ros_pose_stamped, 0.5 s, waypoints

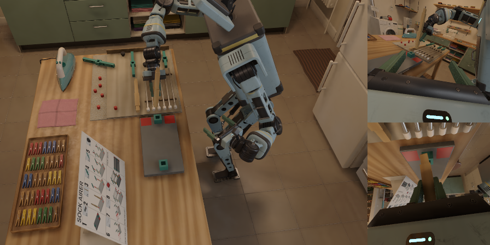R 472 161 151, -1 71 -71, -99 -11 -10, 26. L 214 422 185, 56 -83 -1, -83 -56 0, 110. Base. Camera 509 1421 1384, -10 -65 -76, -99 13 2
right_pose: {position: {x: 0.4719, y: 0.1608, z: 0.1511}, orientation: {x: -0.700, y: 0.602, z: 0.254, w: 0.287}}
right_gripper: {position: 0.0256}
left_pose: {position: {x: 0.2144, y: 0.4222, z: 0.1854}, orientation: {x: 0.626, y: -0.334, z: 0.623, w: 0.331}}
left_gripper: {position: 0.1100}
base: {forward: 0.0000, left: 0.0000, turn_left: 0.000}

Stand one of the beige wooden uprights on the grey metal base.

right_pose: {position: {x: 0.4673, y: 0.1632, z: 0.1541}, orientation: {x: -0.657, y: 0.649, z: 0.272, w: 0.270}}
right_gripper: {position: 0.0000}
left_pose: {position: {x: 0.2144, y: 0.4221, z: 0.1854}, orientation: {x: 0.626, y: -0.334, z: 0.623, w: 0.331}}
